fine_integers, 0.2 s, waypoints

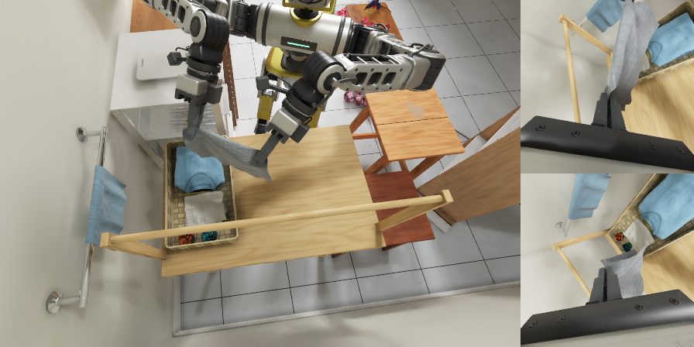R 555 -172 378, 65 -11 -75, -75 12 -66, 3. L 578 0 376, 57 -39 -72, -75 12 -65, 3. Base. Camera 829 60 885, -38 -10 -92, -26 97 0
55456,-17203,37828,-16757,19683,-7433,252,57825,38,37602,-16427,21643,-10319,292,0,0,0

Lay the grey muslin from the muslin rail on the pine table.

52218,-15727,36382,-16126,21072,-6897,319,56726,708,36160,-15827,22956,-9563,338,3,1,0
